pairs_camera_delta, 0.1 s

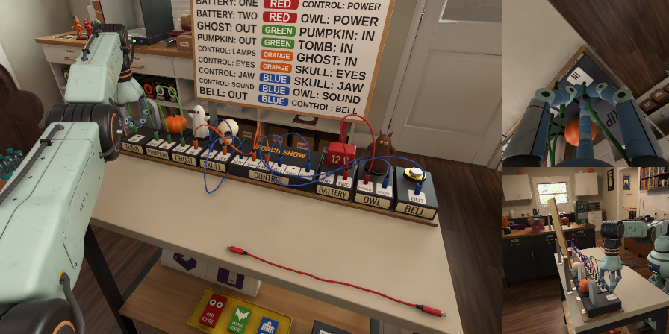R -364 -134 892, -5 75 66, 12 -65 75, 6, tips 0 -12 144, 9 5 144, -9 5 144. Base. Camera 491, 0 -83 -56

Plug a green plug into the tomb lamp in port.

position x=+2 y=+0 z=+0 grip=-6 thumb thumb_x=+0 thumb_y=+14 thumb_z=-8 index index_x=-16 index_y=-10 index_z=-11 middle middle_x=+17 middle_y=-12 middle_z=-13 | base forward=+0 left=+2 turn_left=+0.0
